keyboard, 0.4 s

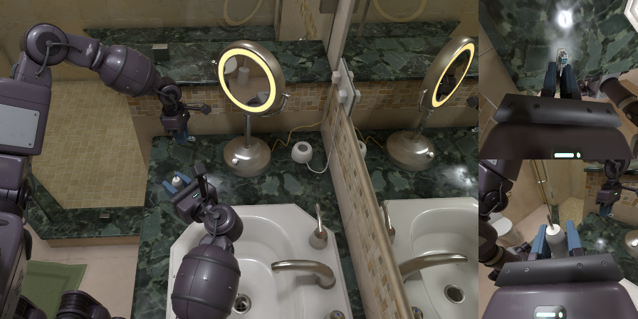R -148 779 569, -70 14 71, 71 -1 70, 28. L -177 965 891, 17 96 -20, -22 -16 -96, 11. Camera 1087, 1 77 64, 100 -1 0

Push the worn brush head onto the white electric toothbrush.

R> x28 L> d3 r65 s56 k13 e12 l12 x10
